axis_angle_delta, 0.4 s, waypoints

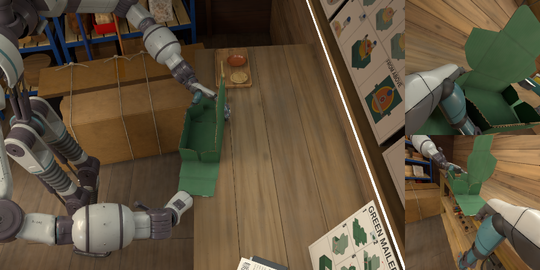R 601 -345 -11, -17 32 -93, 64 75 14, 77, tips 21 -8 153, 21 123 155, 9 55 93. L 679 91 35, 0 -87 -49, -100 0 0, 119, tips 20 29 142, 30 -146 143, 6 -145 145. Base. Camera 826 -1172 1278, -9 68 -73, 100 8 -5

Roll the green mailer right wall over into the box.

right position: 0.7 0.8 4.2; rotation: -0.01 -0.03 1.00 4.4; gripper: 7.7; thumb: 0.0 0.0 0.0; index: 0.0 0.1 0.0
left position: 0.0 0.0 0.0; thumb: 0.2 -0.3 0.1; index: -0.1 0.4 0.2; middle: 0.0 0.2 0.1
base: 0.0 0.0 0.0
